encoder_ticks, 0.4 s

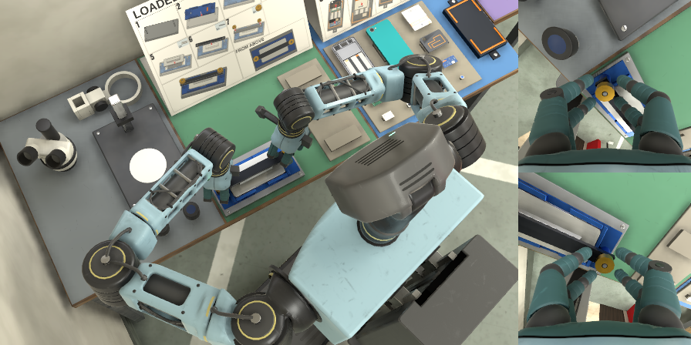R joints 37 40 -59 126 53 -105 149, 340 -119 869, 0 0 -100, 20 -98 0, 31, tips 19 -24 131, 19 22 130, -19 23 132, -19 -20 129. L joints 78 31 -98 110 75 -81 -148, 388 60 869, 0 0 -100, 65 -76 0, 30, tips 19 24 130, 19 -23 132, -19 -21 130, -19 22 132. Torso joints 712. Base. Camera 24 297 2151, 24 -24 -94, -69 -72 1
2469,2498,1372,3485,2656,853,3745,31,19,-24,131,19,22,130,-19,23,132,-19,-20,129,2936,2396,938,3301,2906,1125,365,30,19,24,130,19,-23,132,-19,-21,130,-19,22,132,712,0,0,2048

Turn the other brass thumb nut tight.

2501,2509,1343,3488,2677,869,3544,34,19,-25,131,19,25,131,-19,25,132,-19,-24,131,2920,2400,959,3305,2898,1110,579,34,19,25,131,19,-25,132,-19,-25,131,-19,24,132,712,0,0,2048
